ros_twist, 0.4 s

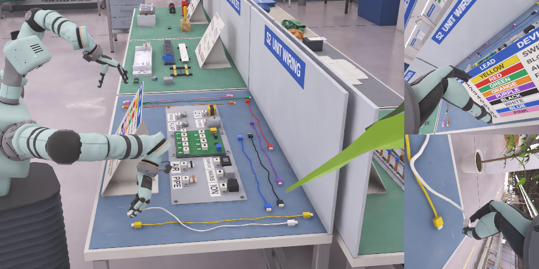R 353 -510 873, -53 24 -82, -23 -96 -13, 2, tips 13 30 105, 14 53 107, 6 37 54. L 466 -15 1103, 0 0 -100, -100 0 0, 81, tips 13 10 103, 18 -89 104, 3 -89 105. Base. Camera 23 -1668 1660, 40 82 -42, 90 -44 -2

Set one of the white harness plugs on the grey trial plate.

right_twist: {linear: {x: 0.062, y: -0.075, z: 0.148}, angular: {x: -0.30, y: -0.09, z: 0.66}}
right_gripper: {position: 0.000}
right_thumb: {thumb_x: 0.001, thumb_y: 0.003, thumb_z: 0.001}
right_index: {index_x: 0.000, index_y: 0.000, index_z: 0.000}
right_middle: {middle_x: 0.000, middle_y: 0.003, middle_z: -0.003}
left_twist: {linear: {x: 0.002, y: -0.001, z: -0.001}, angular: {x: 0.00, y: 0.00, z: 0.00}}
left_gripper: {position: 0.081}
left_thumb: {thumb_x: 0.000, thumb_y: 0.000, thumb_z: 0.000}
left_index: {index_x: 0.000, index_y: 0.000, index_z: 0.000}
left_middle: {middle_x: 0.000, middle_y: 0.000, middle_z: 0.000}
cmd_vel: {linear: {x: 0.000, y: 0.000}, angular: {z: 0.000}}
